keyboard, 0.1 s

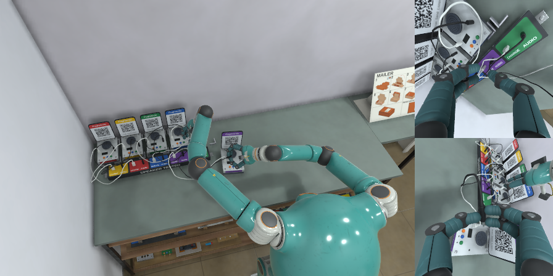R 89 1185 764, -79 54 29, -17 -65 74, 5, tips 0 -13 129, 12 9 130, -12 9 131. L -113 1220 900, -40 92 5, 71 34 -62, 14, tips 0 16 144, 12 -15 146, -12 -16 145. Base. Camera 1388, -1 80 59, 100 1 0

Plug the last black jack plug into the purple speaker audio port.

R> d2 r2 w3 x5 L> d5 r8 s2 i2 q2 l3 z4
